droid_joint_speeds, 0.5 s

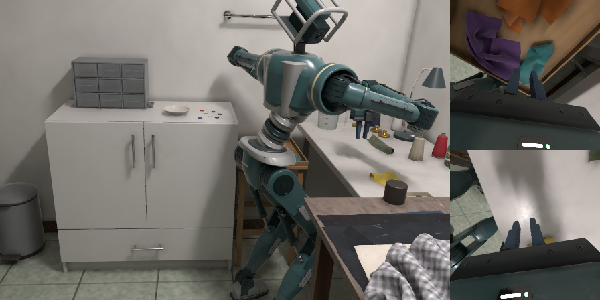R joints 74 30 -81 124 79 -98 14, 329 -71 881, 1 -1 -100, 98 -21 1, 21. L joints 69 103 -109 132 -116 58 -48, 213 400 762, 0 -1 -100, 99 11 0, 21. Torso joints 348. Base. Camera -842 -1400 1416, 36 87 -35, 93 -37 4

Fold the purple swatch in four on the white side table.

[0.00, 0.00, 0.00, 0.00, 0.00, 0.00, 0.00, 0.81, -0.16, -0.09, -0.23, -0.22, -0.22, -0.38, 0.27, 0.81, 0.000, 0.000, 0.000, 0.000]
